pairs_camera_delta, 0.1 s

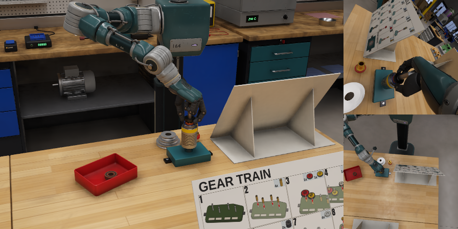R 59 11 1366, -2 91 41, 99 8 -15, 28, tips 14 25 124, 24 69 125, 6 67 125, -10 42 57, -22 42 51. Base. Camera 1583, 1 -91 -41

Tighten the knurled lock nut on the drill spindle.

position x=+1 y=-2 z=+1 rotation rx=-0.6 ry=+13.3 rz=+5.7 grip=-15 thumb thumb_x=+4 thumb_y=+22 thumb_z=-7 index index_x=-2 index_y=-13 index_z=-3 middle middle_x=+0 middle_y=-11 middle_z=-4 ring ring_x=-1 ring_y=+1 ring_z=-1 little little_x=+1 little_y=-1 little_z=+1 | base forward=+0 left=+0 turn_left=+0.0
